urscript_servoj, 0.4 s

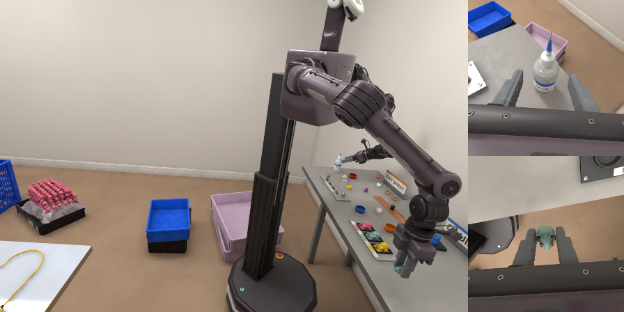R joints 86 35 -125 75 -53 6 -85, 530 -259 142, 0 0 -100, 61 -79 0, 26. L joints 45 60 -122 47 -79 22 80, 51 581 96, -84 -6 -54, -7 100 -1, 61. Torso joints 920. Base. Camera 526 -1031 690, -61 69 -38, 72 68 8
servoj([1.5079, 0.6067, -2.1774, 1.3015, -0.9277, 0.1074, -1.4815]) # right
rq_move(194) # right
servoj([0.7848, 1.0385, -2.1243, 0.8283, -1.3717, 0.3879, 1.3967]) # left
rq_move(113) # left
set_torso([0.920])
set_base([0.000, 0.000, 0.0000])

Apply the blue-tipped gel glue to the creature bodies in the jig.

rq_move(212) # right
servoj([0.6441, 1.0137, -2.0989, 0.7984, -1.2566, 0.4042, 1.4400]) # left
set_base([0.000, 0.000, 0.0001])
